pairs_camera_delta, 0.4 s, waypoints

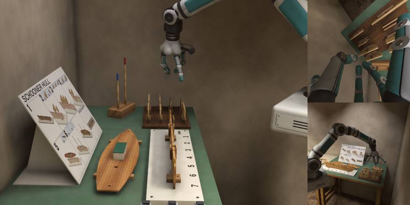R 80 -144 1575, 0 85 53, -100 0 0, 19, tips 0 -18 146, 113 -37 129, 10 14 146, -10 14 146, -113 -37 129. Base. Camera 517, 1 -96 -28

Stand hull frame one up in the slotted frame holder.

position x=-1 y=+104 z=+28 rotation rx=+0.0 ry=+0.0 rz=-0.1 thumb thumb_x=+0 thumb_y=+0 thumb_z=+0 index index_x=+0 index_y=+0 index_z=+0 middle middle_x=+0 middle_y=+0 middle_z=+0 ring ring_x=-1 ring_y=+0 ring_z=+0 little little_x=+0 little_y=+0 little_z=+0
